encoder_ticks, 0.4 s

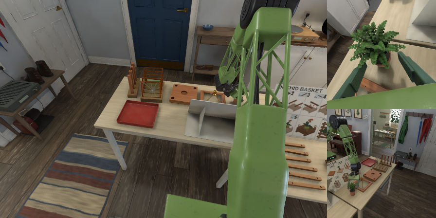R joints 0 49 112 79 -40 154, 891 -156 851, 36 -63 -69, -87 -50 0, 84. Torso joints 635. Base. Camera 19 209 1556, 68 12 -73, 18 -98 0
2051,2601,3325,2949,1594,3795,84,635,0,0,2048

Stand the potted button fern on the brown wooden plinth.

2071,2627,3303,2920,1600,3807,84,635,0,0,2048
